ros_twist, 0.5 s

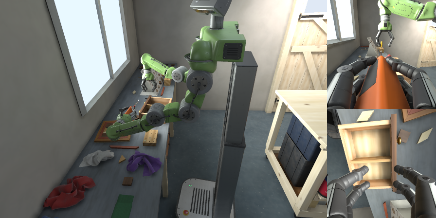R 538 -365 1055, -2 -1 -100, 100 -1 -2, 50, tips 19 -33 147, 18 33 147, -18 33 147, -18 -33 147. L 562 -27 1051, 0 -100 2, -100 0 0, 16, tips 20 15 144, 18 -17 145, -18 -19 145, -18 18 145. Base. Camera 25 1002 1729, 24 -82 -51, -97 -26 -5

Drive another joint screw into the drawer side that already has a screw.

right_twist: {linear: {x: -0.016, y: 0.002, z: 0.008}, angular: {x: 0.00, y: -0.01, z: 0.00}}
right_gripper: {position: 0.050}
right_thumb: {thumb_x: 0.000, thumb_y: 0.000, thumb_z: 0.000}
right_index: {index_x: 0.000, index_y: 0.000, index_z: 0.000}
right_middle: {middle_x: 0.000, middle_y: 0.000, middle_z: 0.000}
right_ring: {ring_x: 0.000, ring_y: 0.000, ring_z: 0.000}
left_twist: {linear: {x: -0.016, y: 0.002, z: 0.008}, angular: {x: 0.00, y: -0.01, z: 0.00}}
left_gripper: {position: 0.001}
left_thumb: {thumb_x: 0.000, thumb_y: 0.000, thumb_z: 0.000}
left_index: {index_x: 0.000, index_y: 0.000, index_z: 0.000}
left_middle: {middle_x: 0.000, middle_y: 0.000, middle_z: 0.000}
left_ring: {ring_x: 0.000, ring_y: 0.000, ring_z: 0.000}
cmd_vel: {linear: {x: -0.136, y: 0.011}, angular: {z: 0.003}}
